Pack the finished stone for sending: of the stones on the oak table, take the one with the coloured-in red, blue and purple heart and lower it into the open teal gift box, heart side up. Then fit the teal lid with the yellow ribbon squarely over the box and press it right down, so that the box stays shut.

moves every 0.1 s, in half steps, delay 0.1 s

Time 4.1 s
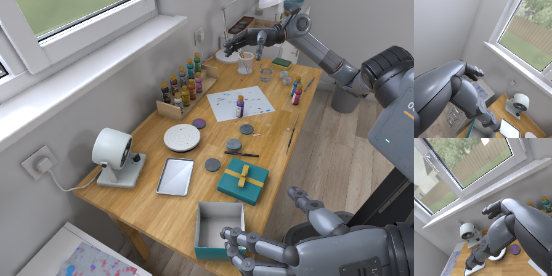C546 R521591439444530423419495558096t517487622i529606624m506607625r482607621e637633449 L513576287450547572581498558096t517513622i529394624m506393625r482393621e613611227

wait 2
Rr501490501
Rr504458495
Rr505437468
Rr504448448
Rr501476454
hold
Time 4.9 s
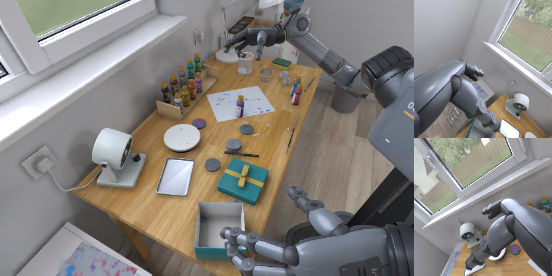C546 R521591439444530423419495558096t517487622i529606624m506607625r487540581e637633449 L513576287450547572581498558096t517513622i529394624m506393625r482393621e613611227

Rr500500492
hold
R494508500506502498500t500506502i499494501m500494500
R486520501512504495500t500511502i499489501m500488500
R476534501520506493500t500512502i499493501m500488500
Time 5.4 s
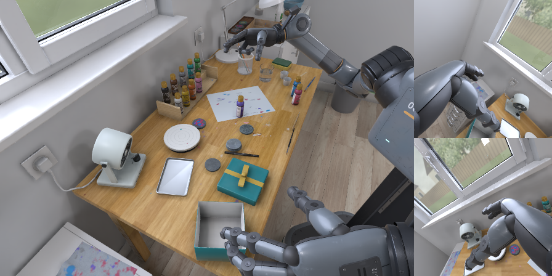C546 R520592439443533425419494558096t517490623i529602625m506604625r487540567e637632450 L513576287450547572581498558096t517513622i529394624m506393625r482393621e613611227

R470542502527510491500t500506500i500495500m500495500
R468548502529512490500t500502500i500496500m500496500
R466550502531512490500t500498500i500500499m500499500
R464550502533510488500t500508501i500497501m500494500r500501498
R462552502533510488500t500502500i500499500m500499500r500501500
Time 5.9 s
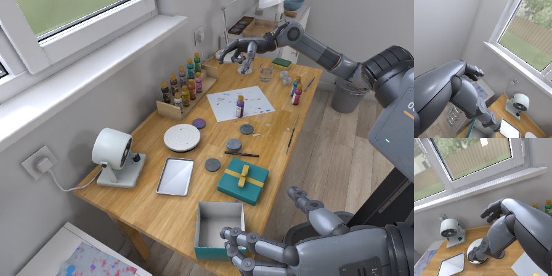C546 R511605440441555441424486563080t517498624i528594624m506594625r487540567e636625455 L513576287450547572581498558096t517513622i529394624m506393625r482393621e613611227

R462554502533512488500t500504501i500495501m500497500r500500499
R464554500533512490500t500511500i499492500m500494499r500500498
R466556500533512490500t500499500i500501500m500500499r500500501
R466558500533512488500t500505500i500499500m500498500r500500499
R464562500533512488500t500493499i500505500m500505501r500500502
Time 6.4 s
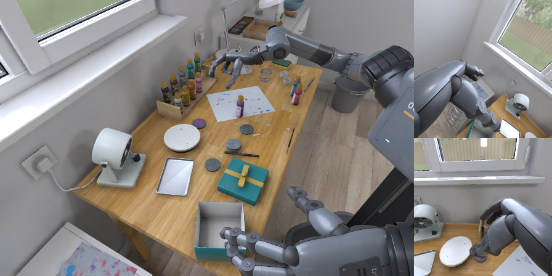C546 R501621442443575467428474565066t517506625i527590625m506589624r487540566e628619461 L513576287450547572581498558096t517513622i529394624m506393625r482393621e613611227

R464566500533512490500e454502507
R466568500533512490500i500503499e452508503
R468570500533510488500t500497499e448506501
R472564500529510490500
R476554499525508491500
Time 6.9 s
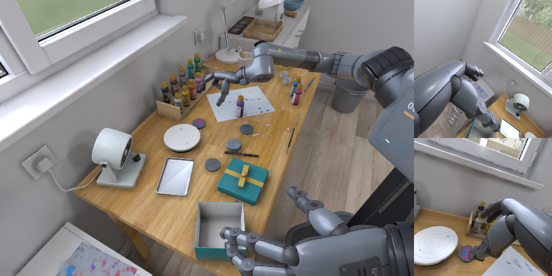C546 R492639443450587497431463563075t517501624i528593624m506593625r487540567e615620462 L513576287450547572581498558096t517513622i529394624m506393625r482393621e613611226

R478548497520508493500e447442525
R480544497518506493500e424366542
R484540499516506495500e412346529
R492526504512504497500e439400509
Re474462499
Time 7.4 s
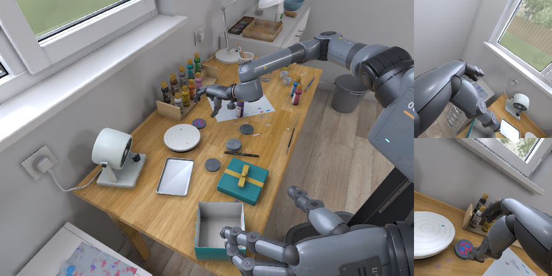C546 R487652443455588515433456560076t517500623i528593624m506593625r487540567e598596467 L513576287450547572581498558096t517513622i529394624m506393625r482393621e613611226

hold
hold
hold
hold
R492508504496500492500
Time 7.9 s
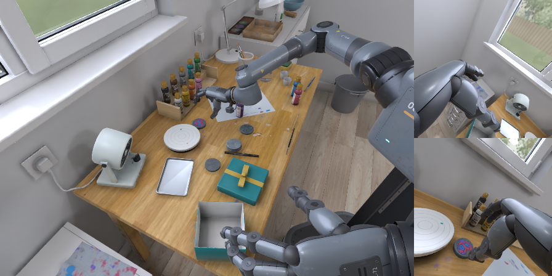C546 R487652443456588516433456560076t517500623i528593624m506593625r487540567e597594467 L513576287450547572581498558096t517513622i529394624m506393625r482393621e613611227

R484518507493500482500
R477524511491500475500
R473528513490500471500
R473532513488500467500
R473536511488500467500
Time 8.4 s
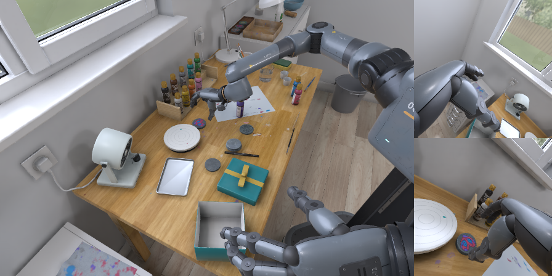C546 R482658446475596510426474562076t517500623i528593624m506593625r487540567e589596465 L513576287450547572581498558096t517513622i529394624m506393625r482393621e613611227

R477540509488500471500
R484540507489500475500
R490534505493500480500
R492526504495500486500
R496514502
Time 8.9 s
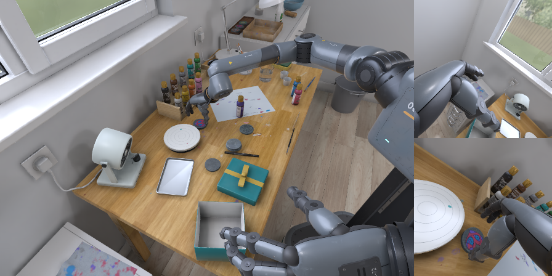C546 R478668448498600501423498564076t517500623i528593624m506593625r487540567e581604461 L513576287450548572581498558096t517513622i529394624m506393625r482393621e613611226

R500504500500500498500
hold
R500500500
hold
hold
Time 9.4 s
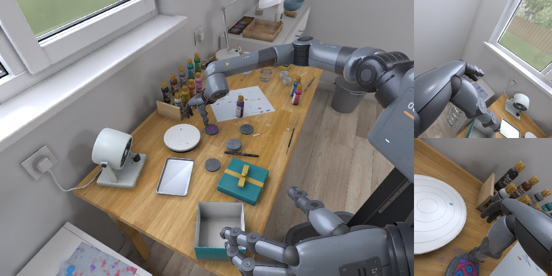C546 R478670448500600500423500564076t517500623i528593624m506593625r487540567e580604460 L513576287450547572581498558096t517513622i529394624m506393625r482393621e613611227

R517494489
R535488476
R550488467
R556492463e529478516
R554500463
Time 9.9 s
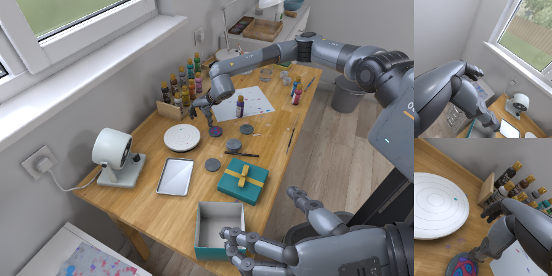C546 R485668442500600500423500564076t517500623i528593624m506593625r487540567e586599463 L513576287450547572582498558096t517513622i529394624m506393625r482393621e613611227

R546504468
R537508474
R529510480
R517506489
hold
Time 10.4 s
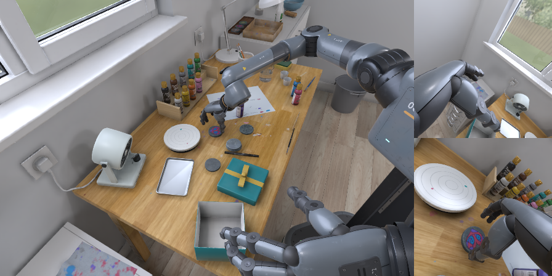C546 R496670435500600500423500564076t517500623i528593624m506593625r487540567e589597465 L513576287450547572581498558096t517513622i529394624m506393625r482393621e613611227

hold
hold
R500502500
R500506500
R502510500
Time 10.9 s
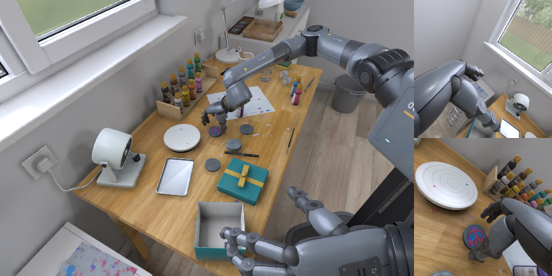C546 R496670435500600500423500564076t517500623i528593624m506593625r487540567e589597465 L513576287450547572581498558096t517513622i529394624m506393625r482393621e613611227

R502512498
R502512498
R500510500
R500510500
R500510500
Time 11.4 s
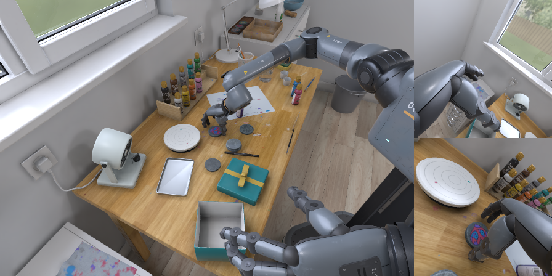C546 R496673435500600500423500564076t517500623i528593624m506593625r487540567e589599465 L513576287450547572581498558096t517513622i529394624m506393625r482393621e613611227

R500510500
R500510500
R500500500
Rm500501500
hold
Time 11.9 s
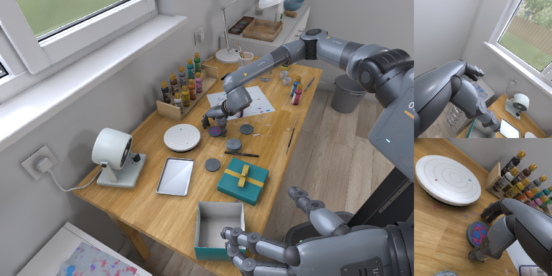C546 R496674435500600500423500564076t517500623i528593624m506593625r487540567e589599464 L513576287450547572581498558096t517513622i529394624m506393625r482393621e613611227

hold
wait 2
Rt500503500i500497500m500498500
R502500500t500508500i499491500m500493500
Rt500513500i499486500m500488500
Rt500513500i499487500m500488500
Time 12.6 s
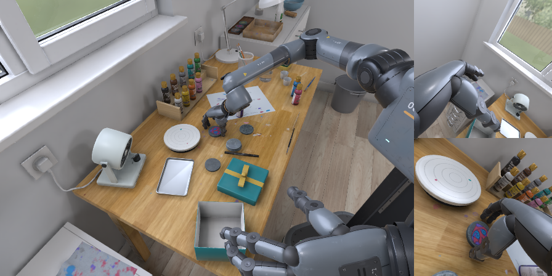C546 R496674435500600500423500564062t517507623i527585624m506587625r487540567e589599465 L513576287450547572581498558096t517513622i529394624m506393625r482393621e613611227

Rt500499500i499494500m500489500
Rt500501500i500499500m500499500
Rt501510500i500497500m500498499r500500498
Rt501521499i500494500m500496499r500500497
Rt501523497i499491499m500493498
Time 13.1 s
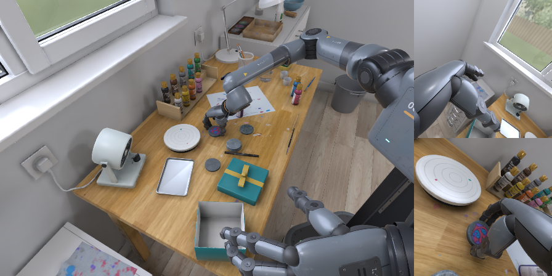C546 R496674435500600500423500564055t517510624i527582625m506582624r487540565e589599465 L513576287450547572581498558096t517513622i529394624m506393625r482393621e613611227

Ri499490499m500492498r500500497
Ri499488499m500490498r500500497
Rt502520498r500500497
Rr500500497
hold
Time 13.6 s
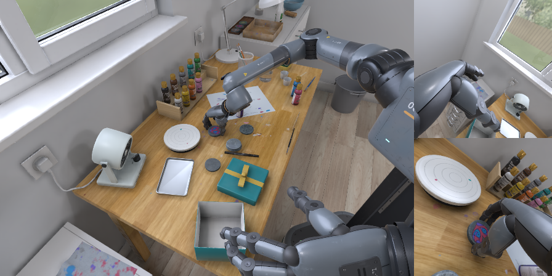C546 R496674435500600500423500564054t516511624i527582625m506582624r487540561e589599465 L513576287450547572581498558096t517513622i529394624m506393625r482393621e613611227

Rr500501497e490478499
Re480452499
Re476444497
Rt503521498r500501498e476448493 Le502498498
R498498500e476454491
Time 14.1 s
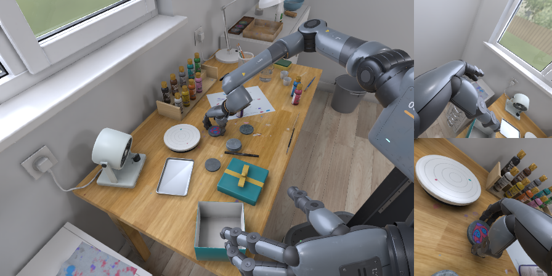C546 R496674435500600500423500564054t516511624i527581625m506582624r487542558e584589464 L513576287450547572581498558096t517513622i529394624m506393625r482393621e614610226

Re480460491
Re482468491
Re484472491
Re486474491
hold
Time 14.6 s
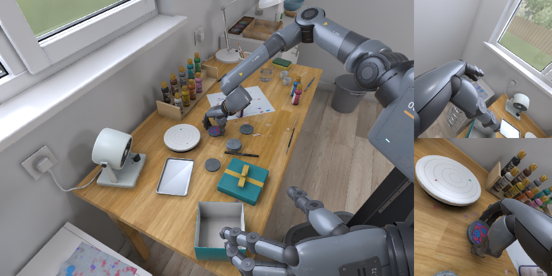C546 R496674435500600500423500564054t517511624i527582625m506582624r486542556e579580461 L513576287450548572581498558096t517513622i529394624m506393625r482393621e614611226

R500488500500498502500e498474496
R500464500500494500500
R500436500500490500500
R502416500500488500500
R500402496500486500500
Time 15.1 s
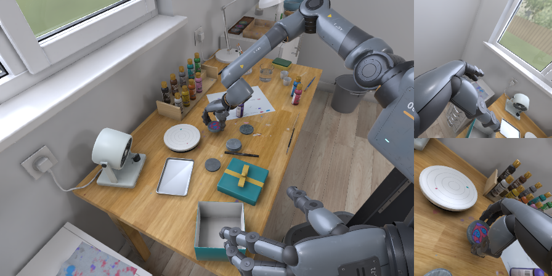C546 R497663435500600500419500559054t517511624i527582625m506582624r486542556e582568460 L513576287450547572581498558096t517513622i529394624m506393625r482393621e613611226

R499394484500482500500
R500402464500476500500
R504424436500468500500
R505452410498464500500
R504478396498462498500
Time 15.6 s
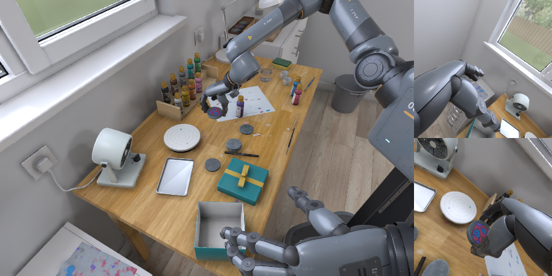C546 R497641422499600500407499537054t517511624i527582625m506582624r486542556e588556458 L513576287450547572581498558096t517513622i529394624m506393625r482393621e613611226

R504496390500464498500
R504504390500464500500
R504504388498464500500
R504502388498464500500
R506504388498464500500
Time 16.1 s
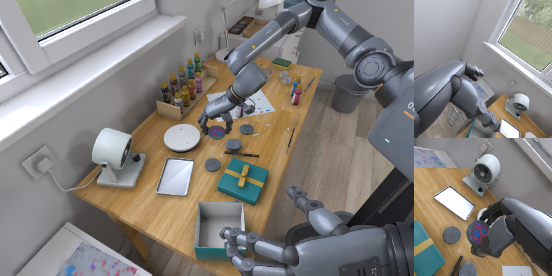C546 R498641392500600500400500504054t517511624i527582625m506582624r486542556e577572459 L513576287450548572581498558096t517513622i529394624m506393625r482393621e613610226

R506504388500464500500e441568479
R506504388500466500500e440562471
R506502388498464502500e440564463 Le498502502
R506504388498464500500e441564453
R506504390500464500500e441552447
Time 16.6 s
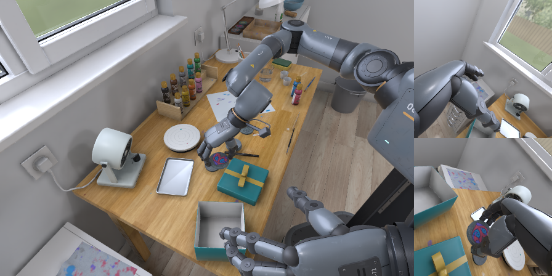C546 R499642362500600500404500471054t517511624i527582625m506582624r486542556e561590450 L513576287450547572581498558096t517513622i529394624m506393625r482393621e613611226

R506504390500464502500e443548437
R506504388498464502500e449542437
R506502392498466500500e452534429
R505502400500468500500
R505502414498472500500
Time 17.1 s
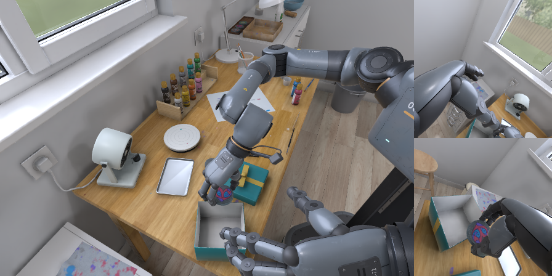C546 R501643333500600501418500442054t517511624i527582625m506582624r486542556e547601432 L513576287450548572581498558096t517513622i529394624m506393625r482393621e613611226

R504502430498478500500
R505500452498486502500
R503498478498494502500
R500500496500498500500
hold
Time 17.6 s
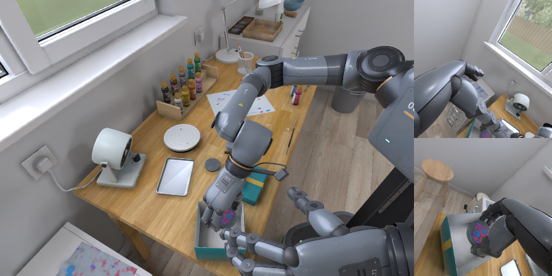C546 R501643322500600500426500433054t517511624i527582625m506582624r486542556e543603424 L513576287450547572581498558096t517513622i529394624m506393625r482393621e613611226

hold
R502516502
R504532502
R504548502498500500500
R502556502
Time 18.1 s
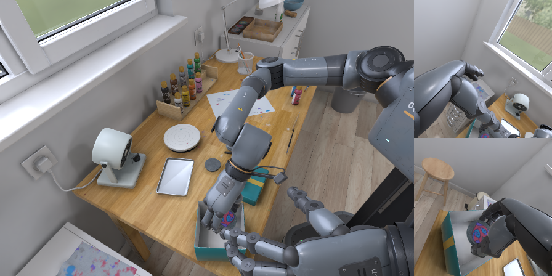C546 R502649322500600500426500433054t517511624i527582625m506582624r486542556e544605425 L513576287450547572581498558096t517513622i529394624m506393625r482393621e613611227

R502564502
R502566500
R502562500
R502558500
R500548500
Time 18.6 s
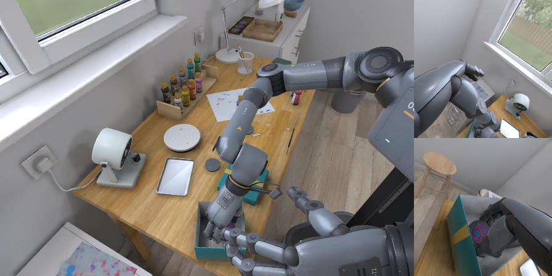C546 R502666323500600500426500433054t517511624i527582625m506582624r486542556e546611424 L513576287450547572581498558096t517513622i529394624m506393625r482393621e613611226

R500540500e508522496
R500528500
R500520500
R500510500
hold
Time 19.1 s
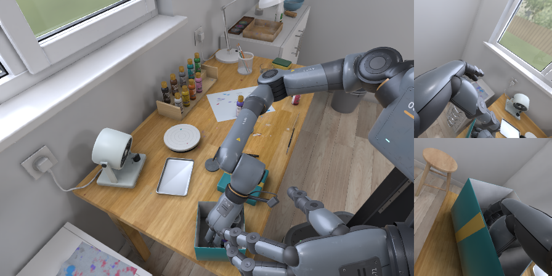C546 R502673322500600499426499433054t517511624i527582625m506582624r486542556e547615424 L513576287450547572581498558096t517513622i529394624m506393625r482393621e613611226

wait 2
Rt501510499i500494499m500495499
R500504502t500501500i500500501m500499500
Rt500499500i500501500m500501500
Rt500499500i500502500m500502500
Rt500499500i500502500m500502500
Rt500498500i500503500m500503500
Rt500496500i500505500m500505500r500499504
Rt500497500i501506500m500505500r500499505
Rt500499500m500505501r500500506
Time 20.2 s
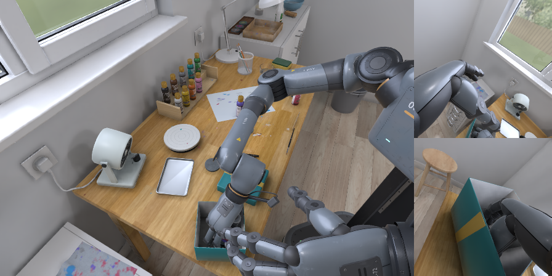C546 R502673323499600499426499433063t516506624i527585625m506586624r487542558e547615424 L513576287450547572581498558096t517513622i529394624m506393625r482393621e613611226

R500502500i500504500r500499506
Rr500499505
Ri500499500
Ri500498500r500500502
hold
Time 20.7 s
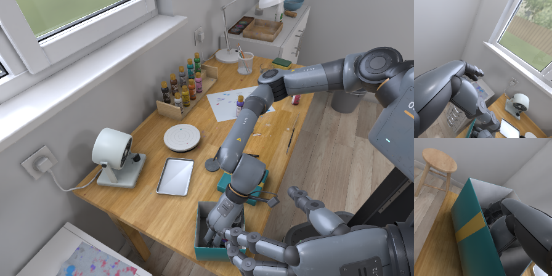C546 R502673322499600499426499433066t516506624i527589625m506588625r487540566e547615424 L513576287450547572581498558096t517513622i529394624m506393625r482393621e613611226

R500490500
R500470500
R500442500m500500499
R500422500m500498500
R500406500m500498500
R500396502
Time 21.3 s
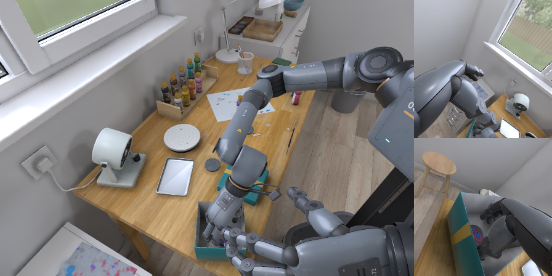C546 R502660322500600499426499433066t516506624i527588625m506589625r487540567e545608425 L513576287450547572581498558096t517513622i529394624m506393625r482393621e613611226

R504402508498506500500e493466510
R509418525494516498500
R514448539490524497500
R515480547488532497500
R517502551486534497500
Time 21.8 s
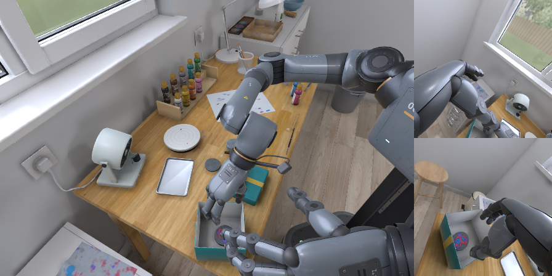C546 R504640328500600494418496443066t516506624i527588625m506588625r487540567e547601433 L513576287450547572581498558096t517513622i529394624m506393625r482393621e613611226

R517506551486534497500
R519506549486534497500
R519506549486536497500
R519506551486536499500
R519506551488534499500
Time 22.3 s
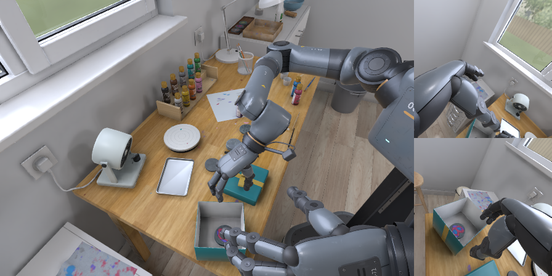C546 R509641341498598480404493474066t516506624i527588625m506588625r487541567e557598446 L513576287450547572582498558096t517513622i529394624m506393625r482393621e613611226

R519506551488534497500
R519504549486534497500
R519506549486534497500
R519506549486534497500
R519506551486536497500
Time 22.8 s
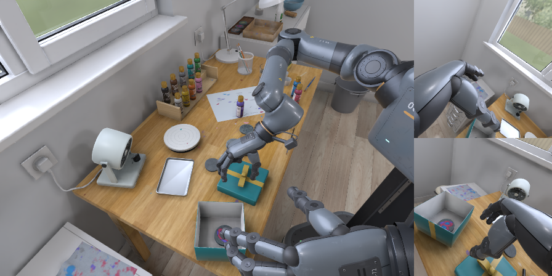C546 R514643355491595469400493506066t516506624i527588625m506588625r487541567e567591455 L513576287450547572582498558096t517513622i529394624m506393625r482393621e613611226

R519506549486536497500
R519506549486534497500
R519508549486534497500
R518524543488530499500
R514550533492522500500
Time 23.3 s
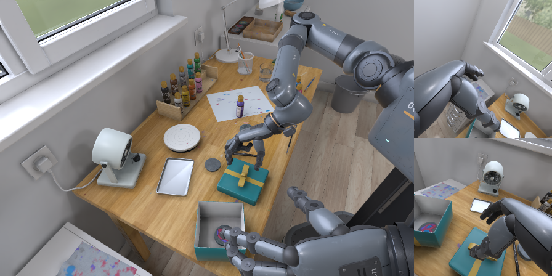C546 R519645367482590461408498538066t517506624i527588625m506588625r487540567e576581460 L513576287450547572582498558096t517513622i529394624m506393625r482393621e613611226

R509564521496514498500
R502560508
R500542500500502500500
R502518500
R502504500
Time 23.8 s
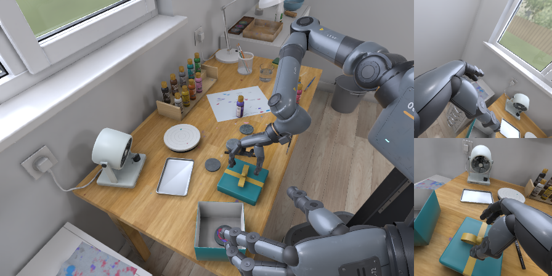C546 R520658371479589459411500546066t516506624i527588625m506588625r487540567e576589460 L513576287450548572581498558096t517513622i529394624m506393625r482393621e613611226

hold
hold
R498502500t500505500i500495500m500494500
R500506500t500511500i499490500m500489500
R500510498t500511500i499489500m500488500
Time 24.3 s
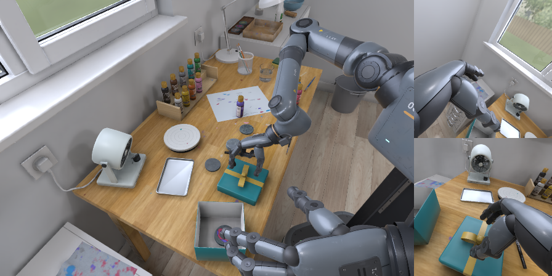C546 R520659371479589460411500546061t517508624i527585625m506585625r487541567e576589460 L513576287450547572581498558096t517513622i529394624m506393625r482393621e613611226

R500512498t500510500i499489500m500489500
R500512498t500508500i500495500m500494500
R500510500t500502500i500495500m500496500
R502510500t500503500
R502512500t500502499i500497499m500497499
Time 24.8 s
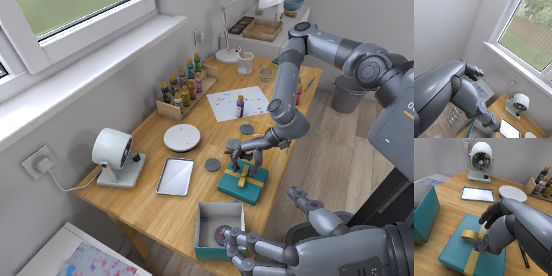C546 R520662371479589460411500546036t517520624i526573625m506572625r487541567e576592460 L513576287450547572581498558096t517513622i529394624m506393625r482393621e613611226

R502512500t500501500i500499500m500499500
R500512500t500501500e504516500
R500510500m500501500
R500510500
R500510500
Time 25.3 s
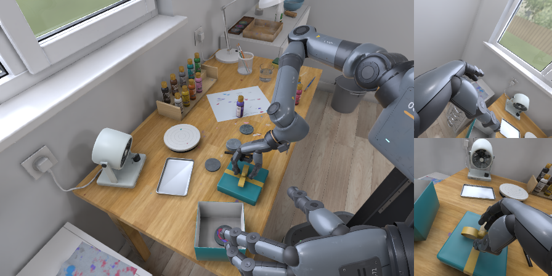C546 R520665370479589460411500546033t517522624i526571625m506571625r487541567e577596460 L513576287450547572581498558096t517513622i529394624m506393625r482393621e613611226

R500508500
hold
hold
Rt500501500i500499500
Rt500505500i499494500m500495500
Rt500505500
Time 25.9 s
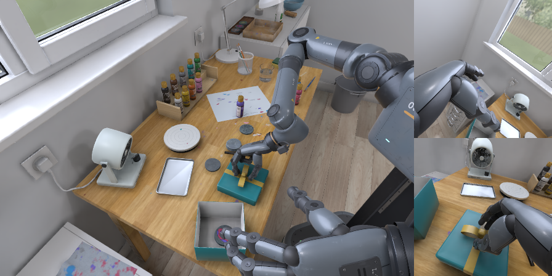C546 R520666370479589460411500546030t517523624i526570625m506570625r487541567e577596460 L513576287450547572581498558096t517513622i529394624m506393625r482393621e613611226

Rt500505500i499494500m500495500
Rt500504500i499494500m500495500
Rt500504500i499494500m500495500
Rt500504500i499494500m500495500
Rt500505500i499493500m500495500
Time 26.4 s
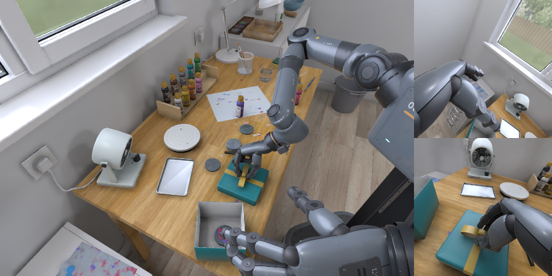C546 R520666370479589460411500546015t517530624i525560625m506562625r487541567e577596460 L513576287450547572581498558096t517513622i529394624m506393625r482393621e613611226

Rt500500499i500498500m500495500
Rt501507498i500496498m500498499
Rt502517494i499492496m500494496r500500497
Rt503526491i499488495m500491495
Rt503526490i499486495m500490495r500500497
